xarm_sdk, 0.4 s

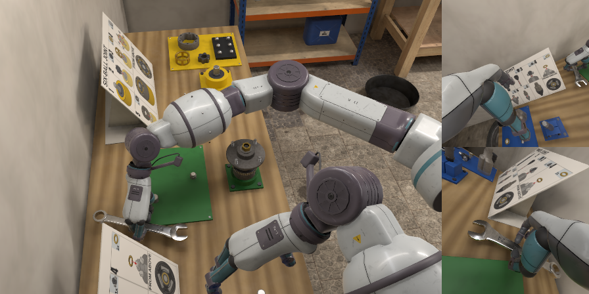R 885 -403 844, 2 1 -100, 50 86 2, 9, tips 25 36 134, 27 76 136, 9 56 78. L 706 -57 1178, 0 0 -100, -100 0 0, 119, tips 21 14 152, 30 -130 154, 6 -130 154. Base. Camera 857 223 1876, -20 -62 -76, -96 30 1
right.set_servo_cartesian([884.6, -402.9, 844.2, 178.7, 0.9, 149.9])
right.set_gripper_position(63)
right.move_thumb(24.5, 36.4, 134.2)
right.move_index(27.4, 75.6, 135.7)
right.move_middle(8.6, 55.7, 78.5)
left.set_servo_cartesian([705.6, -56.6, 1178.1, 179.9, 0.0, -90.0])
left.set_gripper_position(850)
left.move_thumb(21.5, 13.6, 151.9)
left.move_index(29.9, -129.6, 153.6)
left.move_middle(5.8, -130.2, 154.5)
base.move(0.0, 0.0, 0.0)

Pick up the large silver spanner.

right.set_servo_cartesian([876.0, -415.7, 846.9, 179.5, 2.8, 132.5])
right.set_gripper_position(0)
right.move_thumb(26.1, 51.3, 127.4)
right.move_index(29.4, 62.1, 128.5)
right.move_middle(8.6, 55.8, 78.4)
left.set_servo_cartesian([705.5, -56.1, 1178.2, 179.9, 0.0, -90.0])
base.move(0.2, 0.0, 0.0)
